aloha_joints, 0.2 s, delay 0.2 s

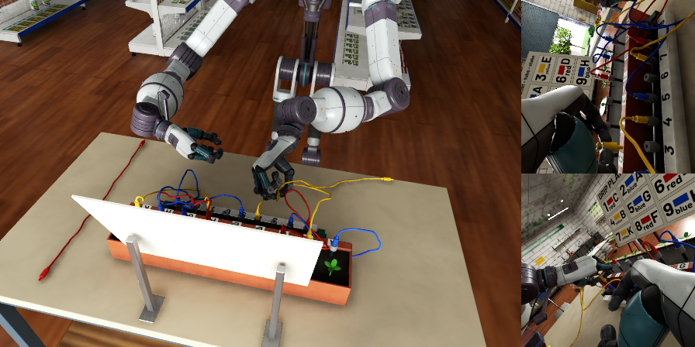R joints 46 33 -24 71 112 -70 1, 735 -174 168, -40 86 -32, 91 42 -1, 12, tips 24 35 133, 26 81 135, 8 54 93. L joints 57 17 -48 84 9 -59 -9, 880 27 141, 52 39 -76, -68 72 -10, 1, tips 23 -40 133, 28 -65 136, 9 -56 79. Torso joints 552. Base. Camera 1589 101 861, -74 -13 -66, -21 98 4
[0.990, 0.291, -0.834, 1.468, 0.156, -1.036, -0.153, 0.01, 0.023, -0.040, 0.133, 0.028, -0.065, 0.136, 0.009, -0.056, 0.079, 0.794, 0.572, -0.418, 1.232, 1.952, -1.230, 0.010, 0.10, 0.024, 0.035, 0.133, 0.026, 0.081, 0.135, 0.008, 0.054, 0.093, 0.552, 0.000, 0.000, 0.000]

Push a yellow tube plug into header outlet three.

[0.977, 0.264, -0.838, 1.349, 0.132, -0.922, -0.150, 0.00, 0.026, -0.056, 0.126, 0.031, -0.050, 0.126, 0.009, -0.056, 0.078, 0.837, 0.590, -0.437, 1.157, 1.899, -1.188, -0.048, 0.11, 0.024, 0.034, 0.133, 0.026, 0.081, 0.135, 0.008, 0.054, 0.093, 0.552, 0.000, 0.000, 0.000]
